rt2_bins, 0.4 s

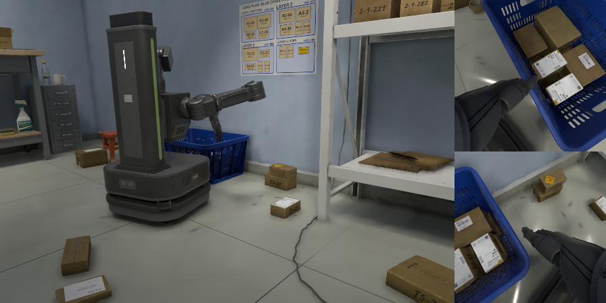R 401 -77 343, 15 71 -68, 17 -70 -69, 31, tips 58 74 72, 28 113 89, 5 122 93, -18 114 89, -40 96 77. L 394 92 341, 12 -72 -69, -20 -70 69, 31, tips 58 -74 73, 28 -113 89, 5 -121 93, -18 -114 89, -40 -96 78. Base. Camera -1296 -1098 673, 86 46 -22, 47 -88 -3

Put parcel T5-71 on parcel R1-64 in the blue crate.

0 125 125 129 127 129 129 157 128 128 128 128 128 128 128 128 128 128 128 128 128 128 128 126 127 128 128 128 129 158 128 128 128 128 128 128 128 128 128 128 128 128 128 128 128 128 128 128
